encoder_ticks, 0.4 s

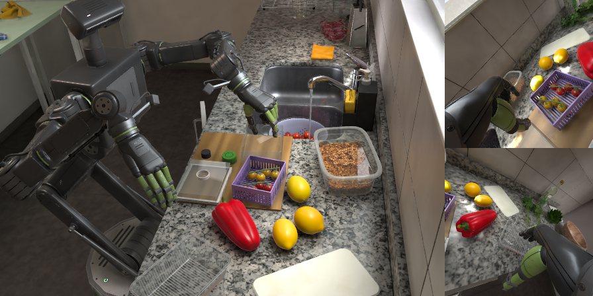R joints 101 72 -67 105 -109 100 -130, 463 -416 186, 0 1 -100, 91 -42 0, 96, tips 15 -12 123, 21 106 124, 4 106 125, -13 107 122, -28 104 102. L joints 100 10 -83 77 58 -69 54, 613 -63 145, 22 -6 -97, -93 29 -22, 36, tips 15 -11 125, 15 -82 125, 6 -43 74, -10 -40 66, -22 -39 59. Torso joints 338. Base. Camera 969 -1084 859, -36 74 -58, 92 38 -8
3201,2872,1286,3238,808,3182,564,96,15,-12,123,21,106,124,4,106,125,-13,107,122,-28,104,102,3187,2164,1108,2923,2711,1259,2666,36,15,-11,125,15,-82,125,6,-43,74,-10,-40,66,-22,-39,59,338,0,0,2048

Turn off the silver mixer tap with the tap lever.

3200,2874,1285,3238,807,3179,563,96,15,-12,123,21,106,124,4,106,125,-13,107,122,-28,104,102,3183,2375,1092,3205,2564,1235,2826,36,15,-11,124,15,-82,125,6,-43,74,-10,-40,65,-22,-39,59,339,0,0,2048
